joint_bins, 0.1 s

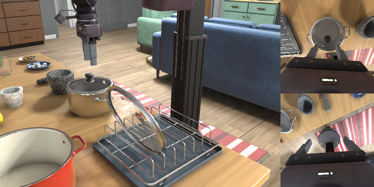R joints 142 3 -128 102 -46 45 -172, 444 8 322, 0 0 -100, 0 -100 0, 110. L joints -51 134 30 98 -57 22 141, 497 342 185, -1 0 -100, 12 -99 0, 60. Torso joints 735. Base. Camera 658 1217 439, -34 -85 -40, -93 37 0

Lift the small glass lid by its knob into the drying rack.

128 128 128 128 128 128 128 255 128 128 128 128 128 128 128 138 128 128 128 128
